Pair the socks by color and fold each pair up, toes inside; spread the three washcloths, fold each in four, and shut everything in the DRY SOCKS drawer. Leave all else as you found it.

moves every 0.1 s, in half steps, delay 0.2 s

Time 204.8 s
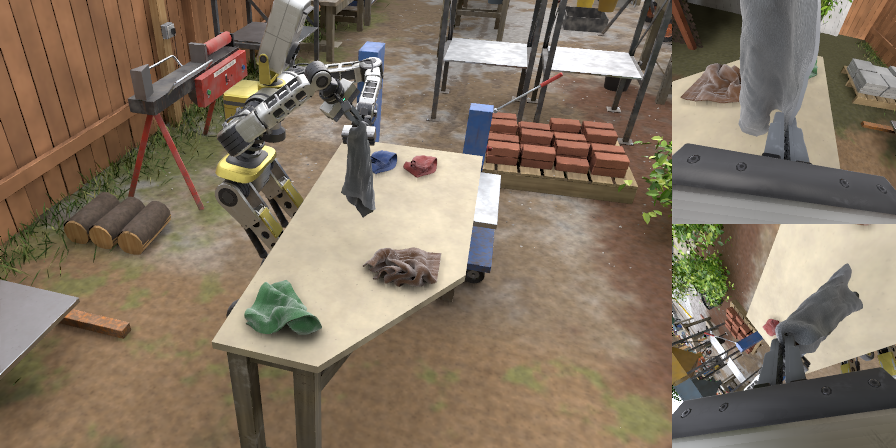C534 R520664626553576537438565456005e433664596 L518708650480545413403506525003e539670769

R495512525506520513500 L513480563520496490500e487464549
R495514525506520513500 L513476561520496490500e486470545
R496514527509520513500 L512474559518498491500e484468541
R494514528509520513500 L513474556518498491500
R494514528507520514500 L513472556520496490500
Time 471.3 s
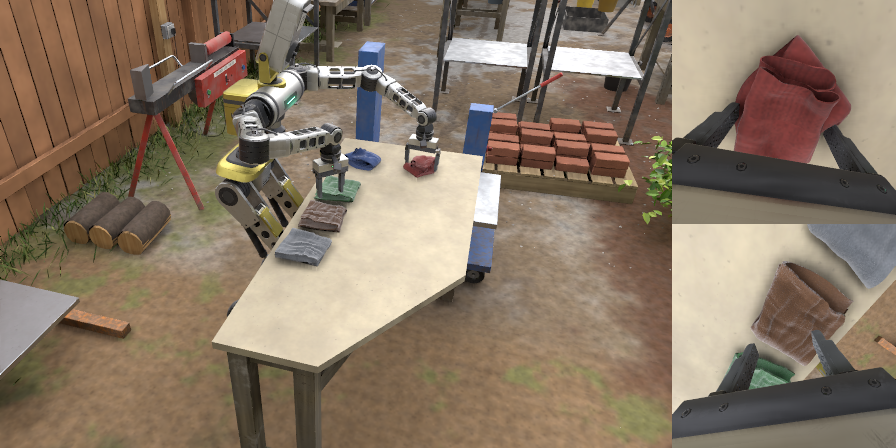C534 R499737642500600500412500452070e446672595 L591761736500600500408500540110e540684781

hold
L500502500500500500497
hold
L498502501501500502497
hold
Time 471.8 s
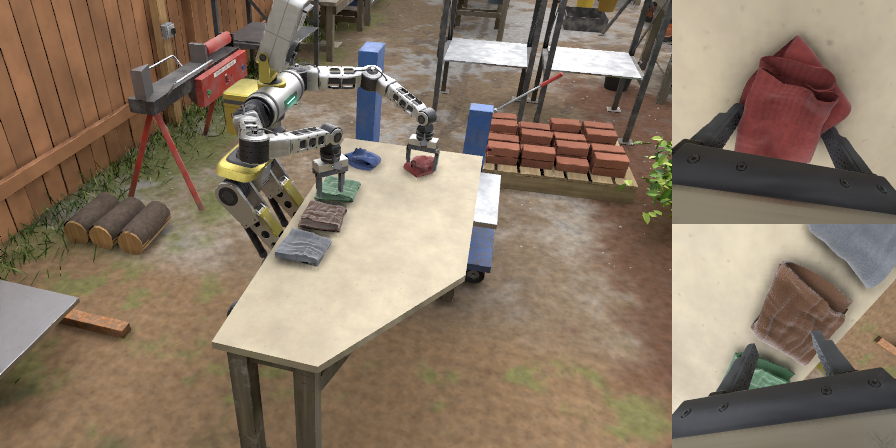C534 R499737642500600500412500452070e445672595 L592761736500600500408500540101e540684781

L500502500500500500497
hold
L500502500501500502497
hold
L498502501500500500497
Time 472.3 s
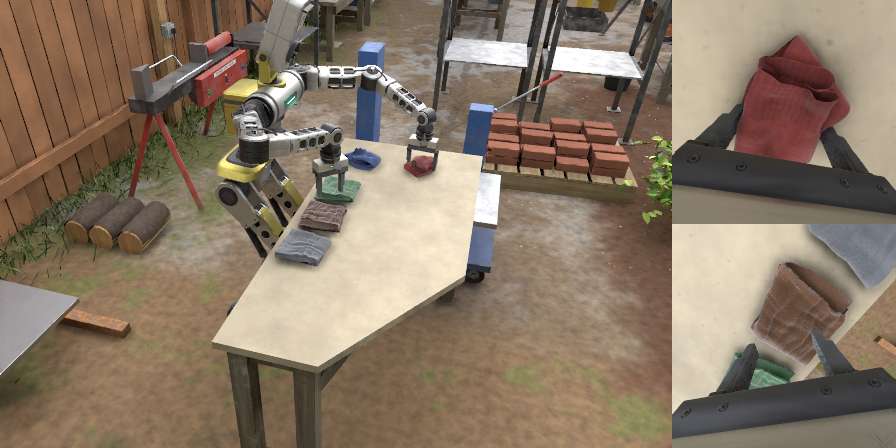C534 R499737642500600500412500452070e445672595 L592761736500600500408500540095e540684781

hold
L500502500500500500497
hold
L500502500501500502497
hold
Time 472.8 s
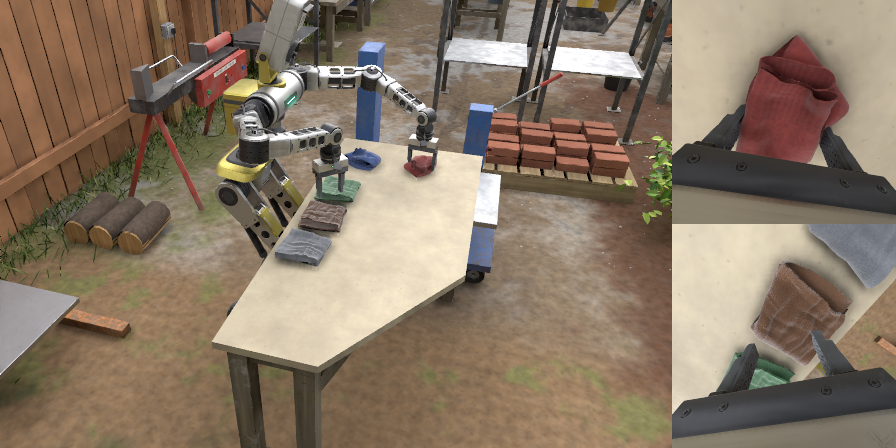C534 R499737642500600500412500452070e445672595 L591761736500600500408500540087e540684781

L500502500500500500497
hold
L498502501500500500497
hold
L500502500501500502497
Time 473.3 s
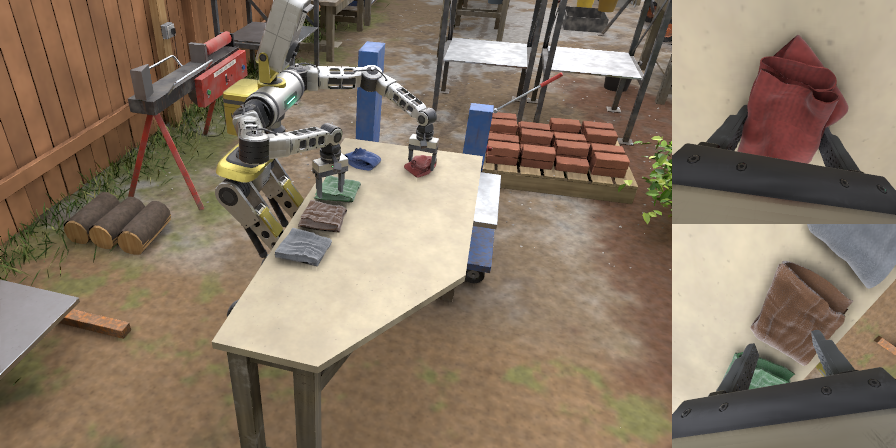C534 R499737642500600500412500452070e445672595 L592761736500600500408500540081e540684781

hold
L500502500500500500497
hold
L498502501500500500497
hold
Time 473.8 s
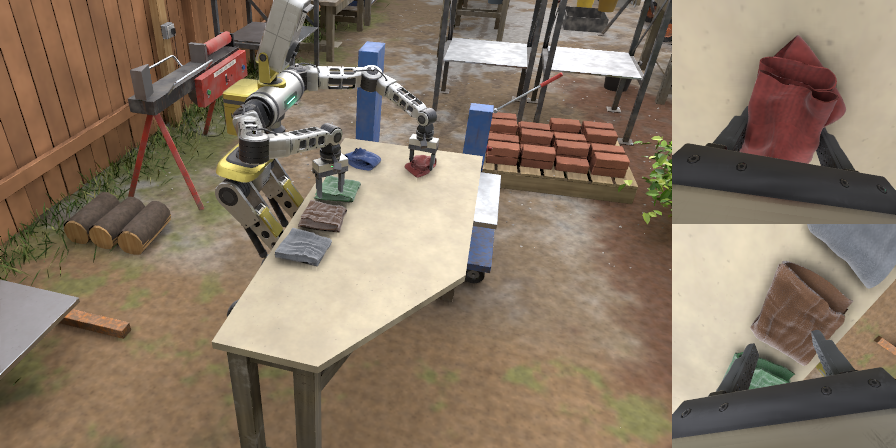C534 R499737642500600500412500452070e445672595 L592761736500600500408500540073e540684781

L500502500501500502497
hold
L500502500500500500497
hold
L500502500500500500497
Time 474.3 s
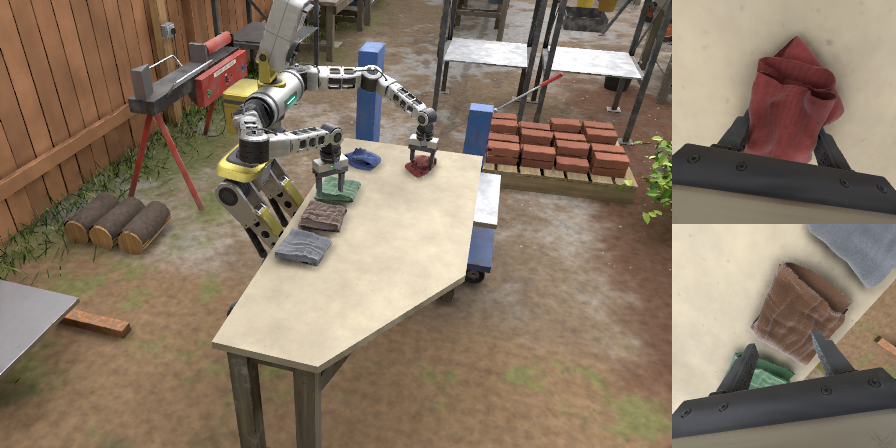C534 R499737642500600500412500452070e445672595 L591761736500600500408500540067e540684781

hold
L500502500500500500497
hold
L500502500500500500497
hold
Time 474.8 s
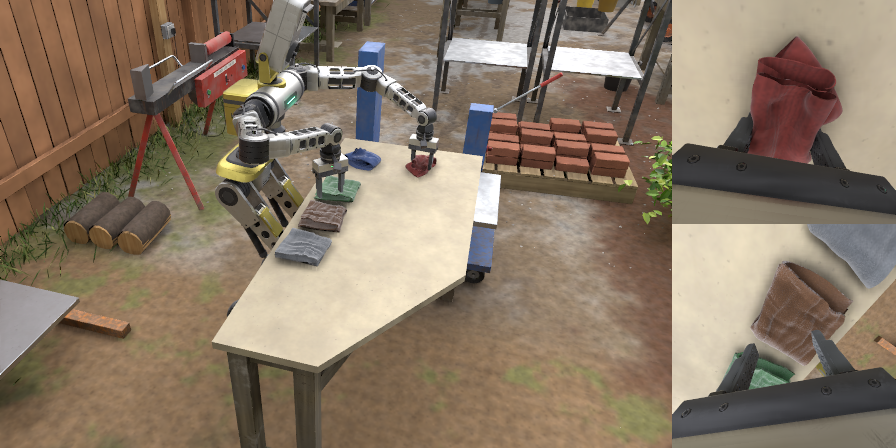C534 R499737642500600500412500452070e445672595 L592761736500600500408500540059e540684781

L500502500500500500497
hold
L500502500501500502497
hold
L500502500500500500497
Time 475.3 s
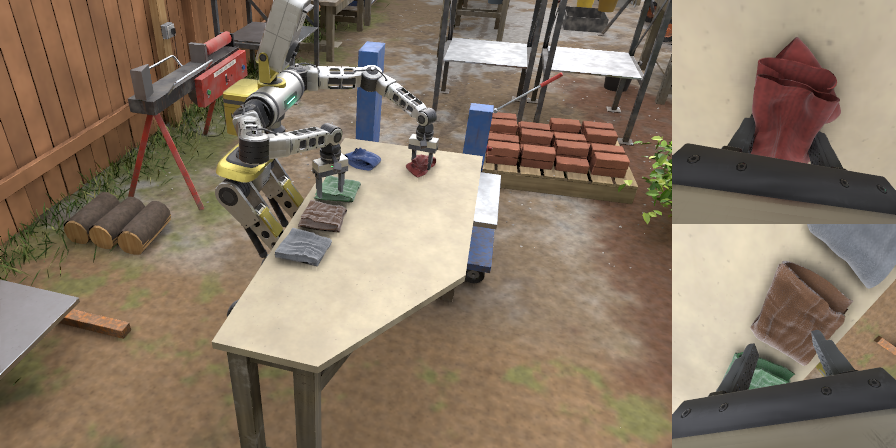C534 R499737642500600500412500452070e445672595 L592761736500600500408500540054e540684781

hold
L498502501500500500497
hold
L500502500500500500497
hold
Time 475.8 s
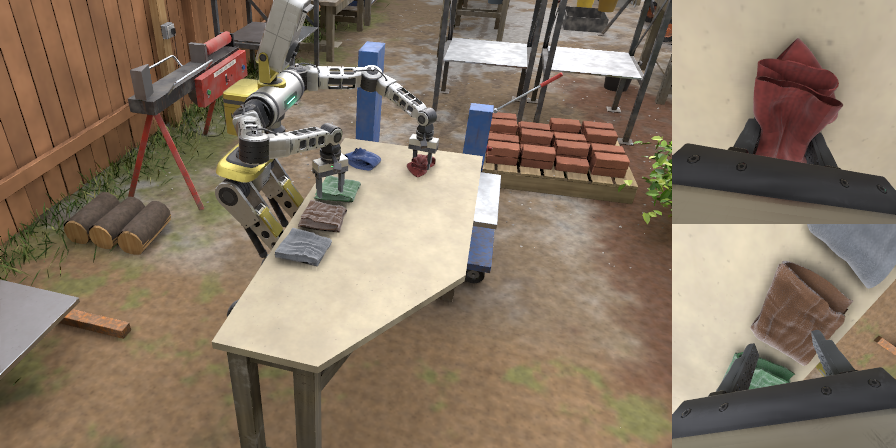C534 R499737642500600500412500452070e445672595 L591761736500600500408500540046e540684781

L500502500498500501497
hold
L500502500500500500497
hold
hold
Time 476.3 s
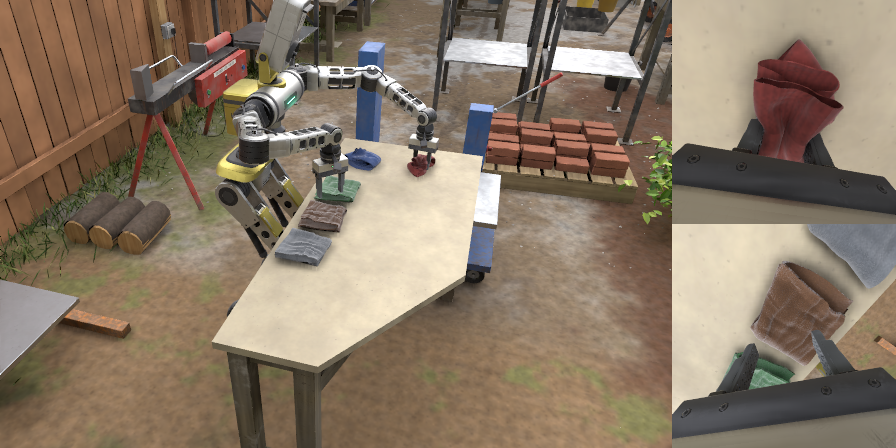C534 R499737642500600500412500452070e445672595 L591761736500600500408500540041e540684781

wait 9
L500502500500500500497
hold
L500502500500500500497
hold
L500502500500500500497
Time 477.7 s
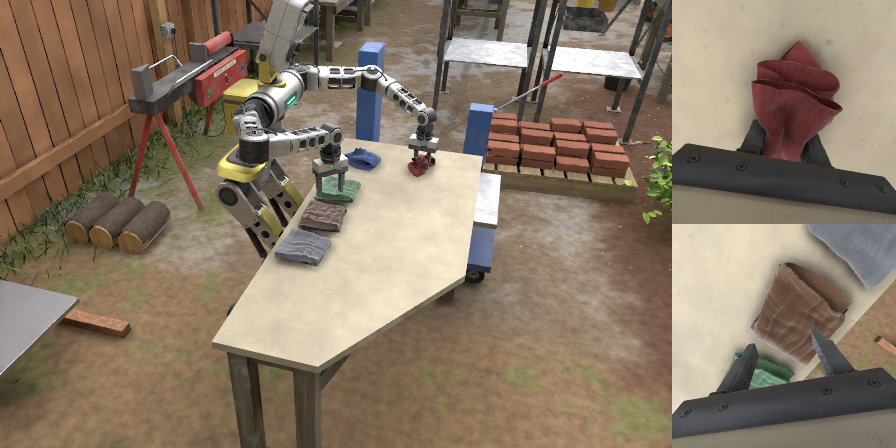C534 R499737642500600500412500452070e445672595 L591761736500600500408500540036e540684781

hold
L500502500500500500497
hold
L500502500500500500497
hold
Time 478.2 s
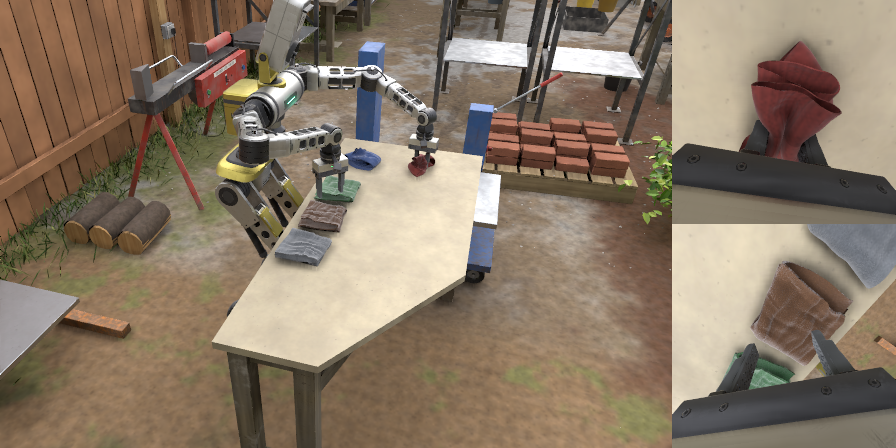C534 R499737642500600500412500452070e445672595 L591761736500600500408500540031e540684781

L500502500500500500497
hold
L500502500500500500497
hold
L500502500500500500497
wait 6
L500500500
L500496500
L500488500
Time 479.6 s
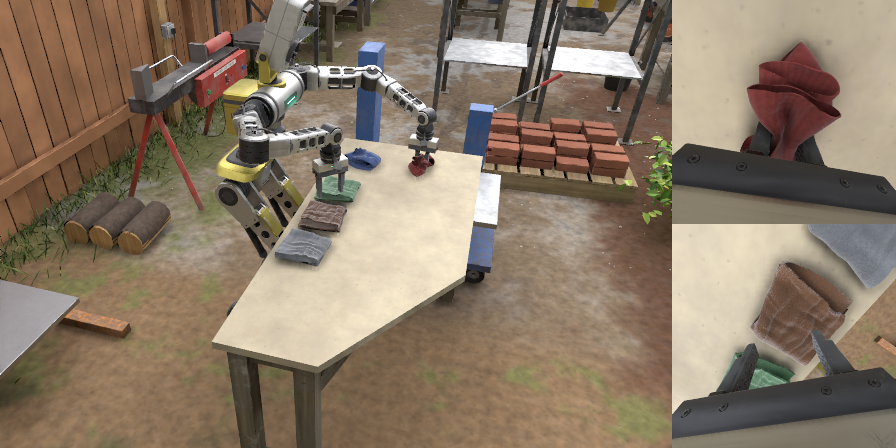C534 R499737642500600500412500452070e445672595 L591761736500600500408500540025e540684781

L502480499
L502474499
L500468500
L498462501e501476504
L498458501e497470507
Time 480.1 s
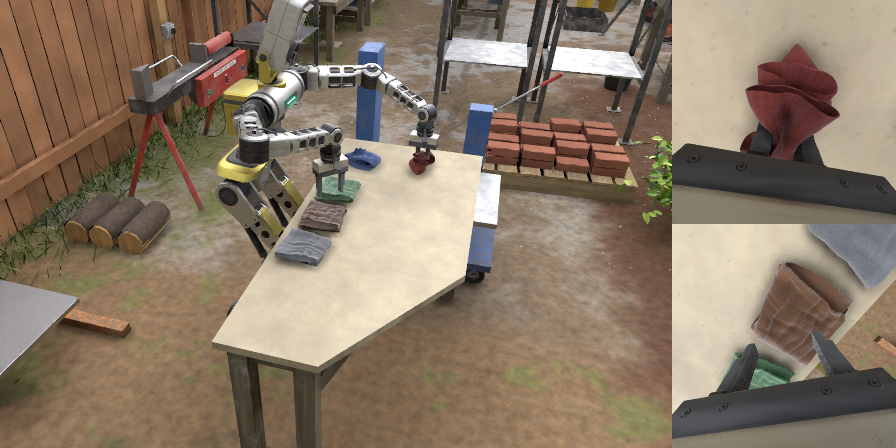C534 R499737642500600500412500452070e445672595 L591756736500600500408500540024e539682782

L498462501
L498472501
L500486500
hold
hold
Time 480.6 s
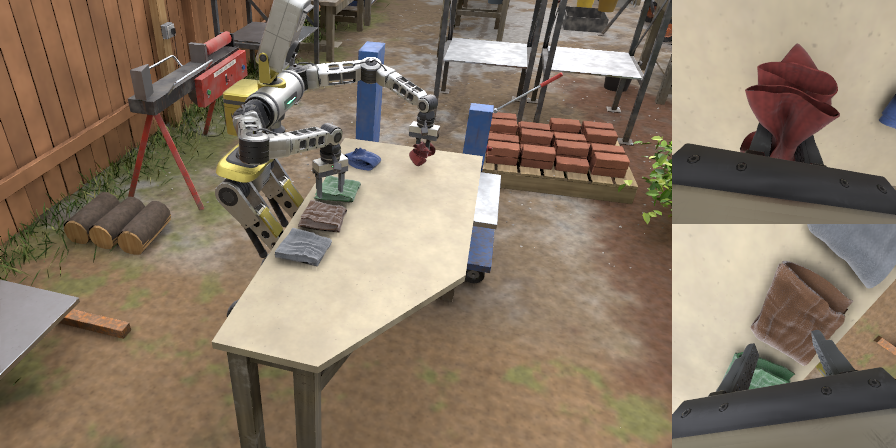C534 R499737642500600500412500452070e445672595 L591747736500600500408500540024e539677783

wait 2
L494482502500498500500
L489462505500494500500
L478448510500490500500
L467446515500486500500
L454456521500482500500
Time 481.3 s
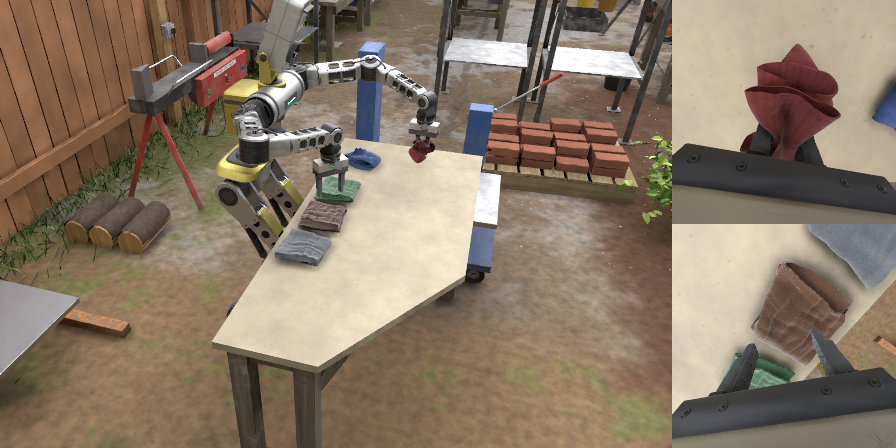C534 R499737642500600500412500452070e445672595 L590743737500600500408500538024e539674785

L447472525500480500500e480472554
L449486524501482502500e480478546
L458494520499486503500
L476500511
L493500504500498500500
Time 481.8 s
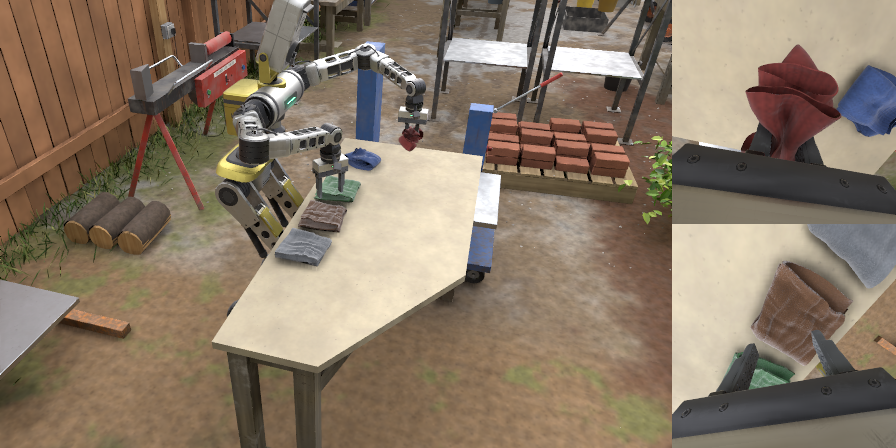C534 R499737642500600500412500452070e445672595 L578734742500600500403500523024e534667798

hold
hold
L500500500
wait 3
B499500500
B498500500
B496500500
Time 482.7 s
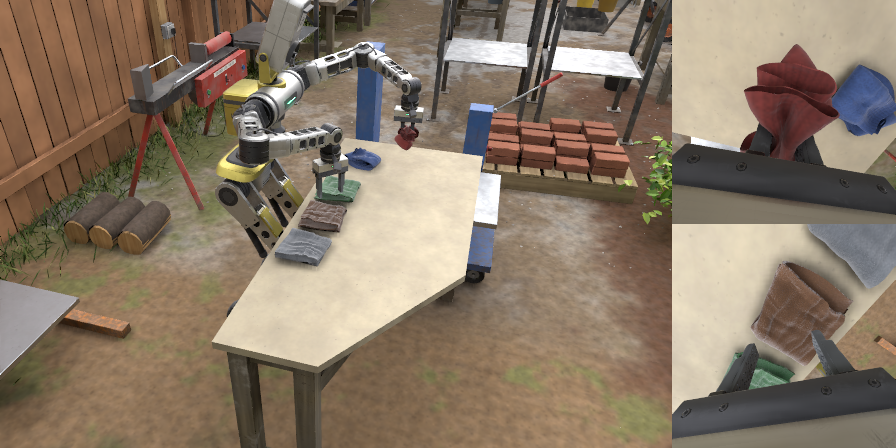C534 R499737642500600500412500452070e445672595 L575734743500600500402500520024e533666801

B495500500
B494500501
B493500501
B491500500
B490500500
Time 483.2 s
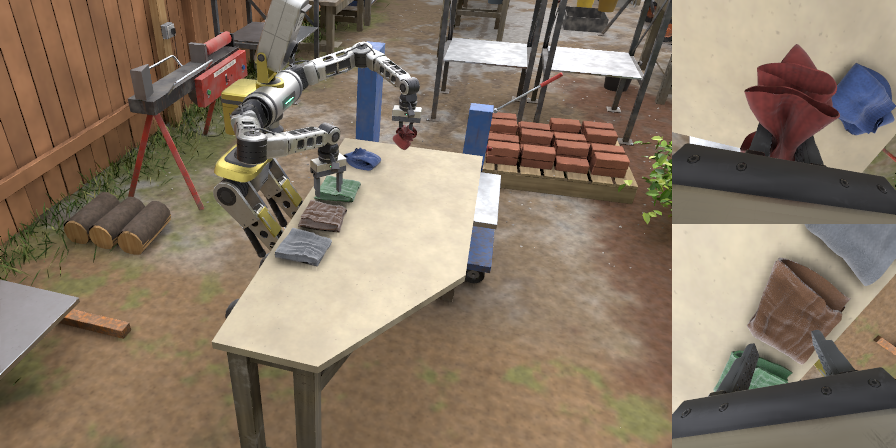C534 R497737643500600500412500452070e444672596 L573734744500600500402500520024e531666801

B490500501
B490500501
B490500500
B490500500
B490500501
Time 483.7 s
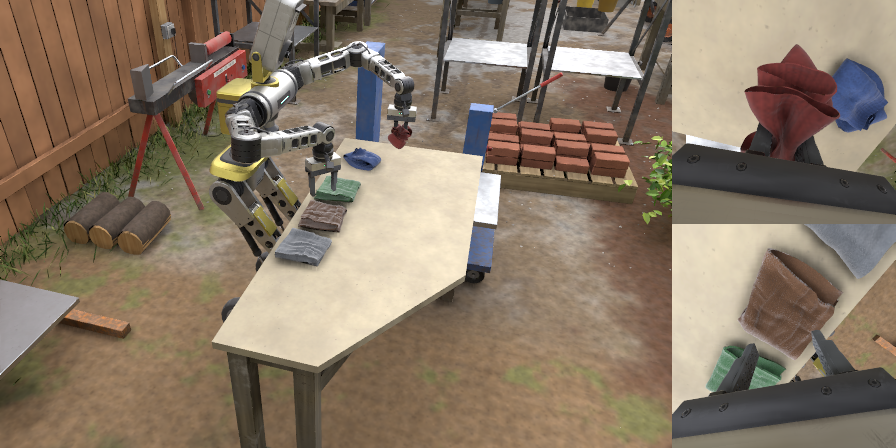C534 R493737645500600500412500452070e439672597 L568734746500600500402500520024e526666803

B490500501
B491500501
B492500500
B492500500
B493500500
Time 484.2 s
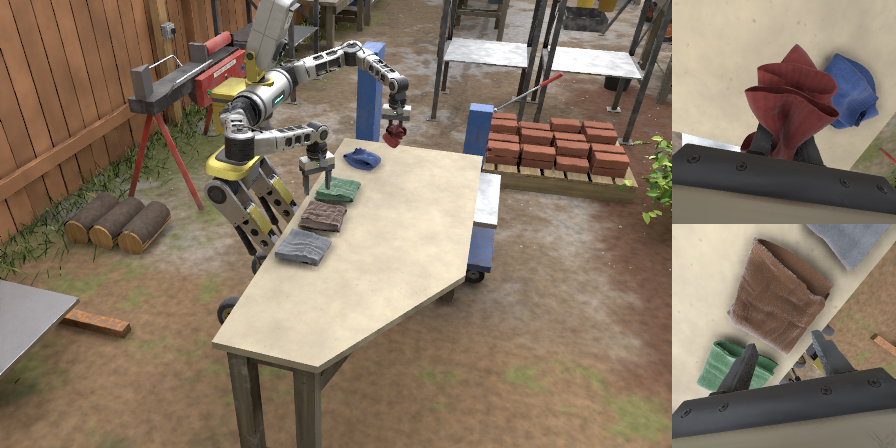C534 R488737646500600500412500452070e434672599 L563734748500600500402500520024e521666805

B495500501
B497500500
hold
hold
B499500501
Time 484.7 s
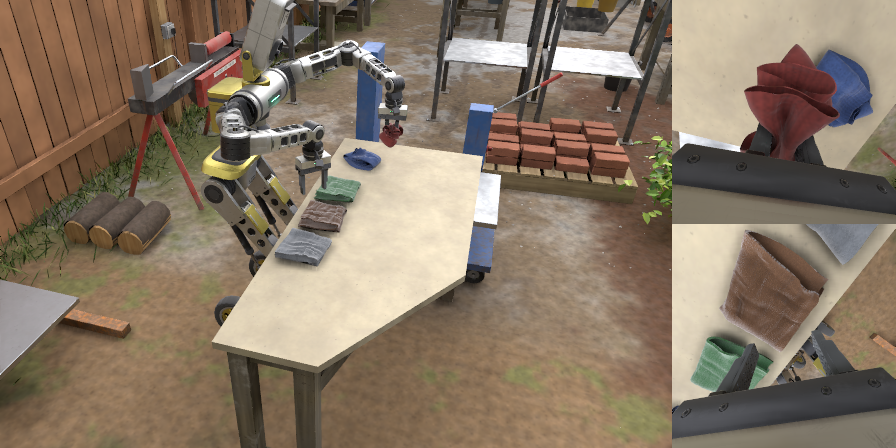C534 R485737647500600500412500452070e431672600 L560734749500600500402500519024e517666806

B497500501
B496500500
B495500500
B493500500
B492500501
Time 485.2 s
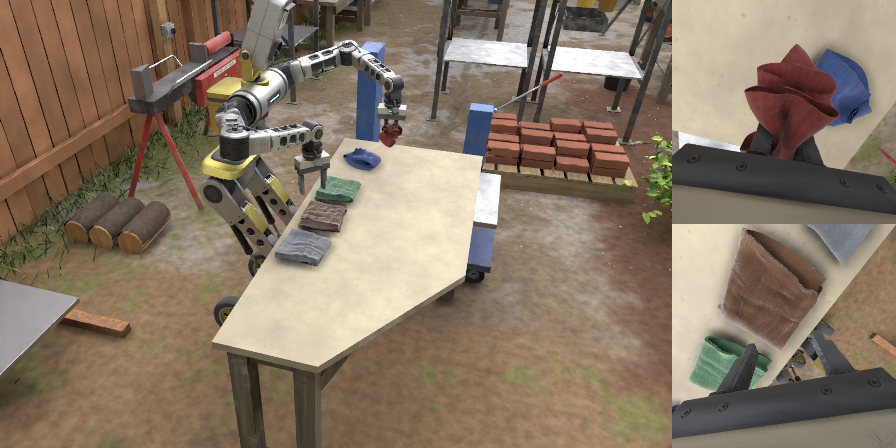C534 R484737648500600500412500452070e430672600 L559734749500600500402500519024e516666806

B491500501
B491500500
B490500500
B490500501
B490500501
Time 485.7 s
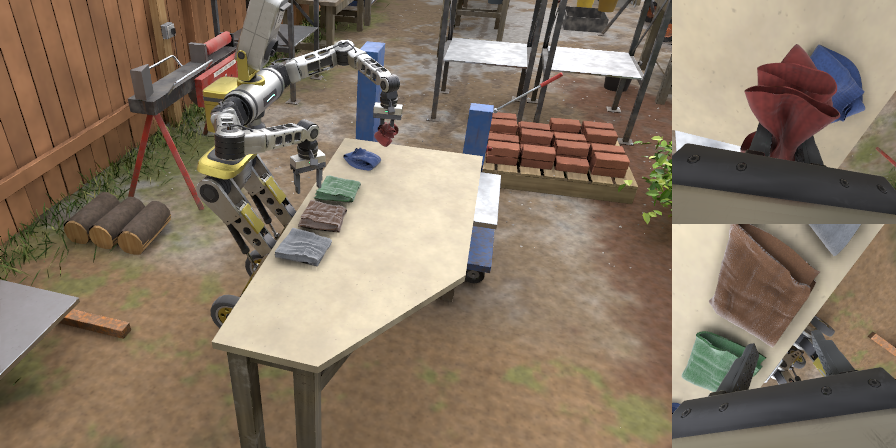C534 R480737649500600500412500452070e427672602 L555734751500600500402500519024e512666808

B490500500
B490500500
B490500501
B491500501
B492500500
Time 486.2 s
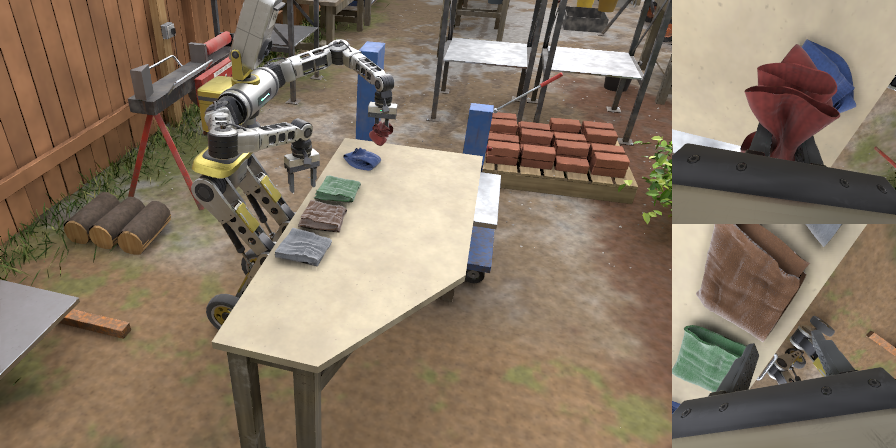C534 R475737651500600500413500451070e422672603 L550734753500600500402500519024e507666809

B493500500
B494500501
B495500501
hold
B498500500
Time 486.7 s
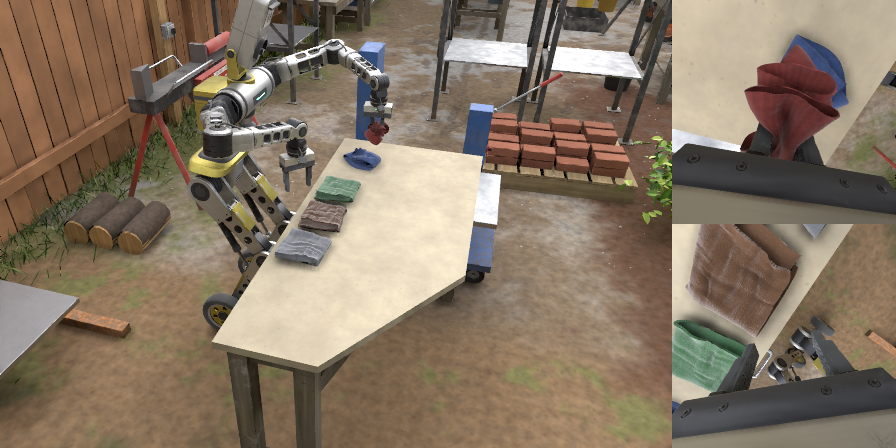C534 R471737652500600500413500451070e418672605 L546734754500600500402500519024e503666811

B496500500
B486500500
B472500501
B458500503
B448500503
